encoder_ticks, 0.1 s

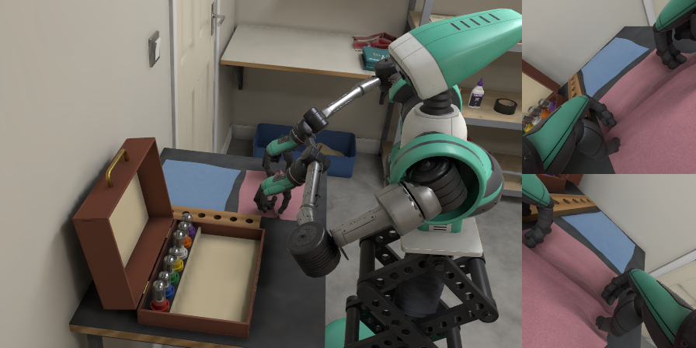R joints 70 79 -85 130 -143 53 -120, 442 -233 16, 2 0 -100, 99 15 2, 29, tips 15 15 124, 24 62 127, 6 56 125, -10 40 66, -22 39 60. L joints 62 21 -81 115 20 -95 82, 420 -46 15, 1 -1 -100, -100 4 -1, 24, tips 15 -22 124, 23 -56 124, 6 -66 124, -10 -40 65, -21 -39 58. Torso joints 236. Base. Camera 273 1226 931, 12 -84 -53, -98 -19 6
2843,2941,1076,3526,426,2645,679,29,15,15,124,24,62,127,6,56,125,-10,40,66,-22,39,60,2755,2289,1125,3356,2278,971,2981,24,15,-22,124,23,-56,124,6,-66,124,-10,-40,65,-21,-39,58,236,0,0,2048

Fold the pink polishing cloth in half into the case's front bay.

2840,2948,1073,3533,426,2646,679,27,15,14,125,23,60,125,6,51,125,-10,40,66,-21,39,59,2754,2288,1124,3359,2279,966,2982,0,16,-41,119,22,-47,121,6,-56,121,-10,-40,62,-20,-39,56,236,0,0,2048
